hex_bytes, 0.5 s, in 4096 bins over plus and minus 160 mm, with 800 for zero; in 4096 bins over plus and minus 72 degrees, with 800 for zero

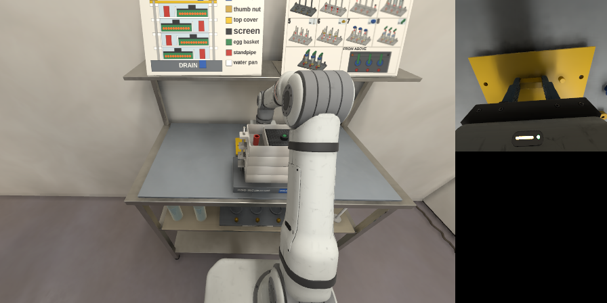R 155 527 619, 0 100 1, 100 1 -1, 45. Base. Head 1 43. Camera 572, 0 68 73, 100 0 0

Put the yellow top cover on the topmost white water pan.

9505197698018D8804AF4800800800800800
